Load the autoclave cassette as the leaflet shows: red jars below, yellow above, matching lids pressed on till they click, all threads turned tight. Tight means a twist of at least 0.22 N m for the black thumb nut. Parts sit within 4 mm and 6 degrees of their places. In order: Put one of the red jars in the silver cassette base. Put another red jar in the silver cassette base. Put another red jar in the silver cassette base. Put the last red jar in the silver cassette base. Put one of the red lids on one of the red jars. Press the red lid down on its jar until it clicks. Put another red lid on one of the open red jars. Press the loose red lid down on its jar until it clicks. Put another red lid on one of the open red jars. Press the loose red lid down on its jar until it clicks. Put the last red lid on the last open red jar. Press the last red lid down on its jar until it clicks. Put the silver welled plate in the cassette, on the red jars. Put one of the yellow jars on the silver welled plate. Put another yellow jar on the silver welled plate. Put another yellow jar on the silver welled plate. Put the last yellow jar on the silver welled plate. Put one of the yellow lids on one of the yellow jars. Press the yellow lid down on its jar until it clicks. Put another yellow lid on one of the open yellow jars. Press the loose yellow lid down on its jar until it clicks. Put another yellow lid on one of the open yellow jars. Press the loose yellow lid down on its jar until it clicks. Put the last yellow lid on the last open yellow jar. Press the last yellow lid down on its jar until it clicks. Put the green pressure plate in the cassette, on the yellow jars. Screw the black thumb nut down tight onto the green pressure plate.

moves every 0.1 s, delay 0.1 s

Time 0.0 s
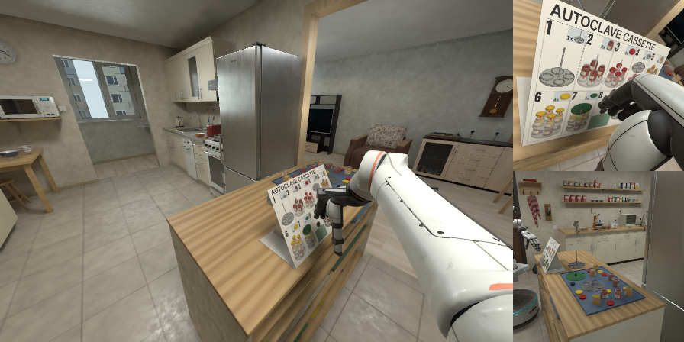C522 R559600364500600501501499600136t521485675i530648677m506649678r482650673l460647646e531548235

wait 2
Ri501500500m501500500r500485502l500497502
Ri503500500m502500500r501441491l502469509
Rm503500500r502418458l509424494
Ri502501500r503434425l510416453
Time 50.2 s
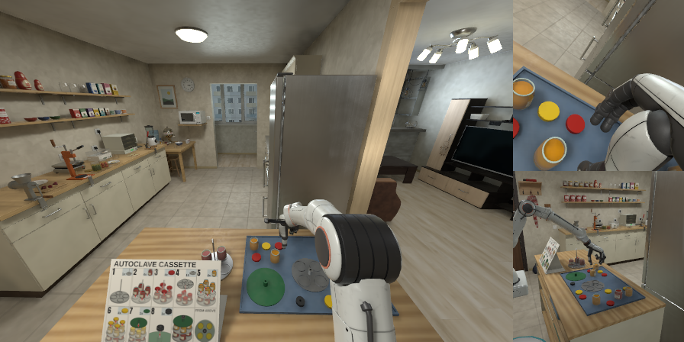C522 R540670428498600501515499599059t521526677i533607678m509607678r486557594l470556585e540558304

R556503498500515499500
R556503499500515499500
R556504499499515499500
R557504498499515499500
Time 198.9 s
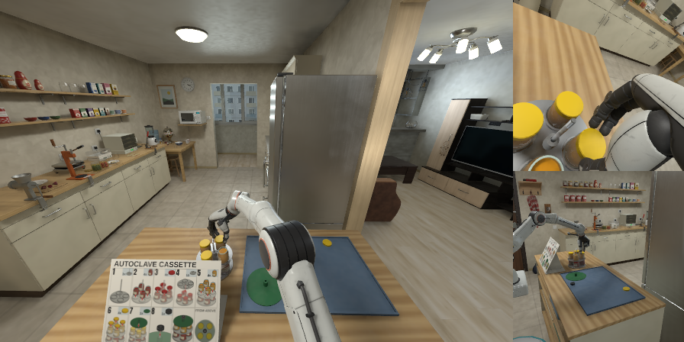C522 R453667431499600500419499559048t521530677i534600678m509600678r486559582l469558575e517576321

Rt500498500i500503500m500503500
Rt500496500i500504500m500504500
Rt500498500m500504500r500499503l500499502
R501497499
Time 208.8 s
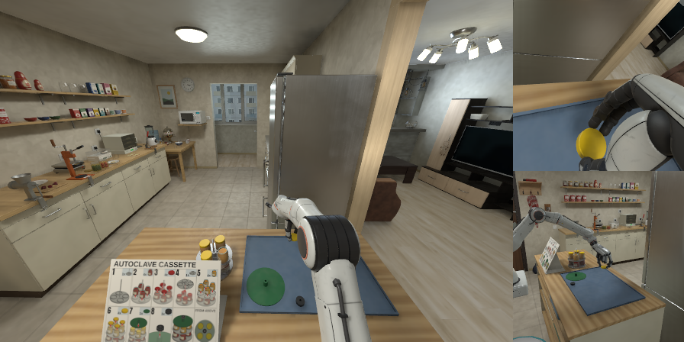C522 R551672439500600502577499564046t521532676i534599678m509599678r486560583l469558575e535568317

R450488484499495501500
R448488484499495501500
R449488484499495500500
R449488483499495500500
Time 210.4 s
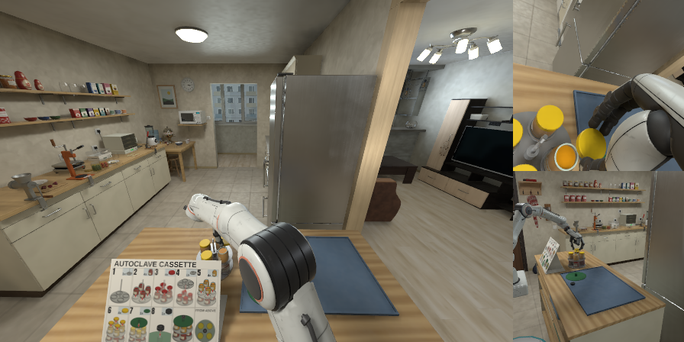C522 R463654412500600501556500583046t521532676i534599678m509599678r486560583l469558575e508563301

R498509498
R501502499500499501500
hold
R501498499
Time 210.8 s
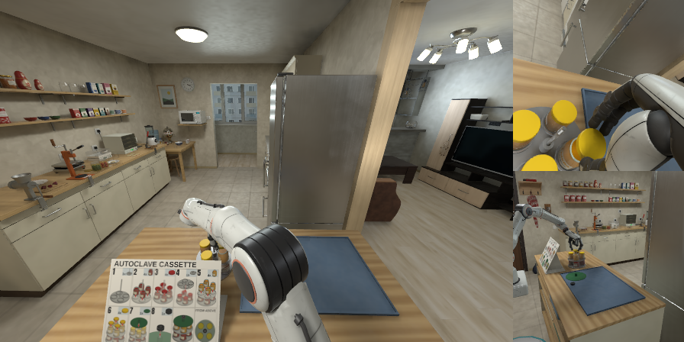C522 R459657411499600500555500584046t521532676i534599678m509599678r486560583l469558575e506564301

hold
hold
R502498499
hold
hold
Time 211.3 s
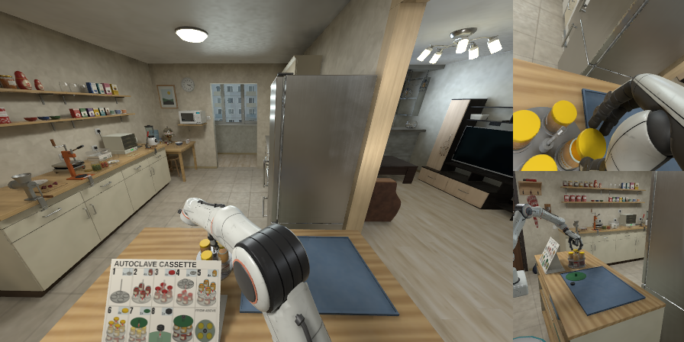C522 R460657411499600500554500584046t521532676i534599678m509599678r486560583l469558575e506564301

R502499499
hold
hold
R501502499
R501507500
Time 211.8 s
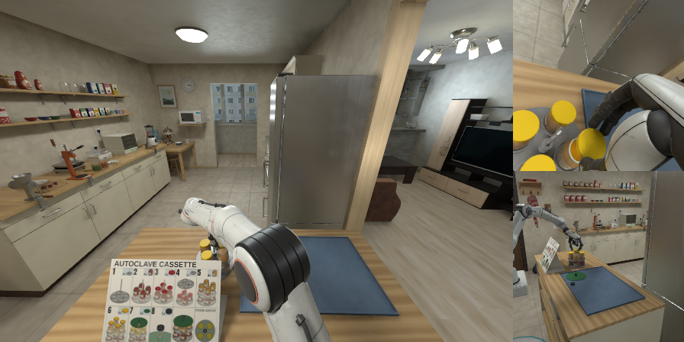C522 R460657412499600500554500584046t521532676i534599678m509599678r486560583l469558575e507564301

R502512500
R502515500
R501515499
R501514499
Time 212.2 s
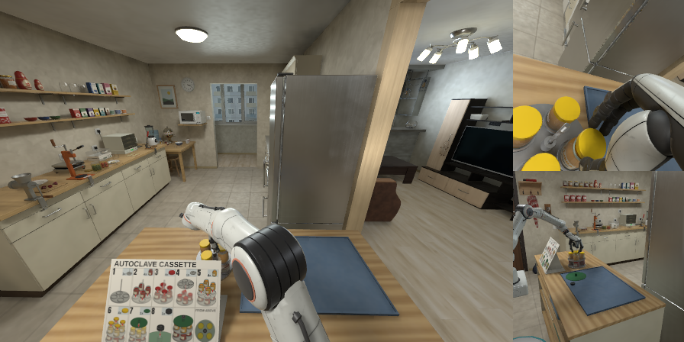C522 R460663412499600500554500584046t521532676i534599678m509599678r486560583l469558575e506565303

R501511499
R501507499t500504500m500498500
R501503499t500501500i500499500m500499500
R501501499t500499500i500501500m500501500
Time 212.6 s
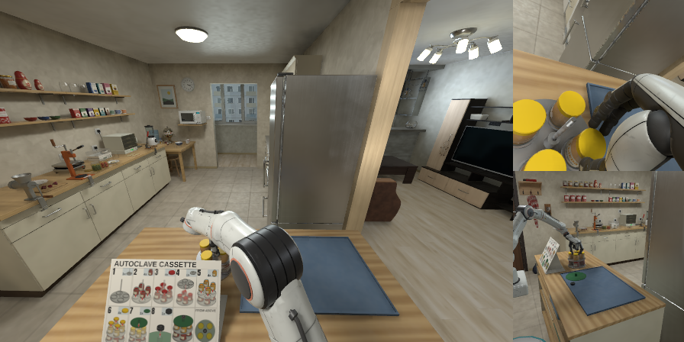C522 R460668412499600500554500584046t521531677i534598678m509599678r486560583l469558575e505566304

Ri500502500
Rt500498500i500502500m500502500
Rt500498500i500503500m500503500
Rt500497500i500503500m500504500
Rt500499500i500504500m500504500r500498504l501498503
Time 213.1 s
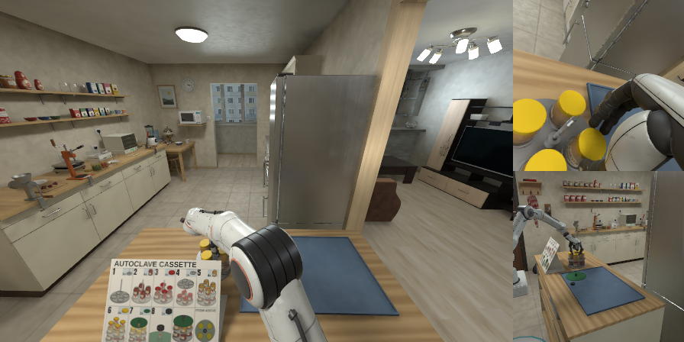C522 R460668412499600500554500584051t521529677i534601678m509601678r486560583l469558575e505567304

R501497499r500498507l501498506
R501492499
R501487499500500499500r500499506l500500505
R501489499r500500503
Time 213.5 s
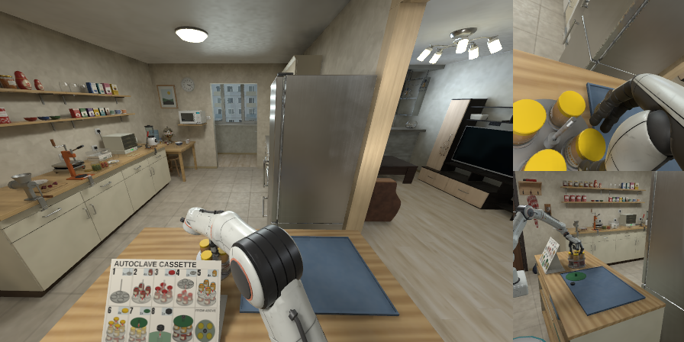C522 R460667412499600500554500584056t521528677i534605678m509605678r486558589l470556581e505566304

Rt500504500i499497500m500497500r500500503l501500503
R502499500t500509500i499491500m500491500
R502500501t500512500i500488500m500488500
Rt500511500i500488500m500488500
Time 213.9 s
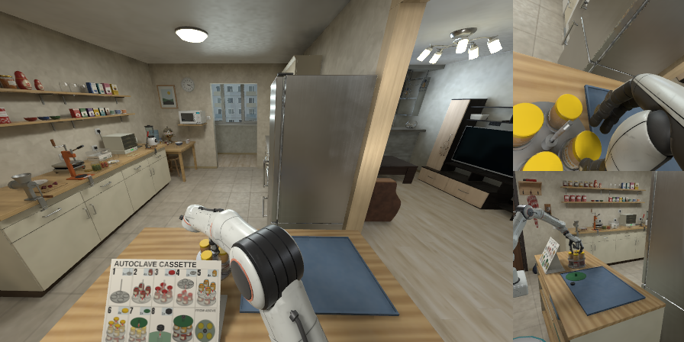C522 R460664412500600500554500584048t521532677i533601678m509601678r486557593l470556585e505566303

R501499500t500511500i500487500m500487500
Rt500509500i500494500m500494500
R501500499t500504500i500495500m500495500
R501503499t500500499
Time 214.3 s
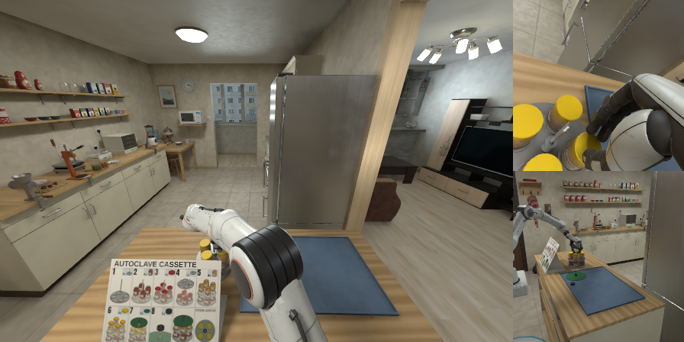C522 R460665413500600500554500584018t521546677i534586678m509586678r486557594l470556585e505566304

R501507499t500503499i500496499m500496499r500500498l500500498
R501509499t501505499i499496499r500500496l501500496
R501513498m499498499r500500496
R502515498t501505499r500500496l501501496
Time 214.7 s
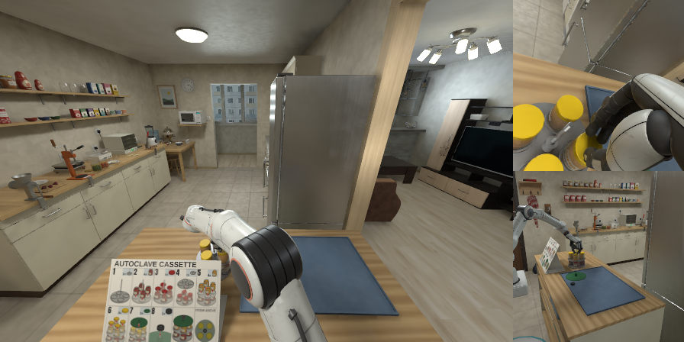C522 R460665413499600501554500584013t521548676i534583678m509582677r486557591l470556583e505567305

R502516498r500500496l500501496
Rr500501496
Rt502505499r500501496l500501497
hold
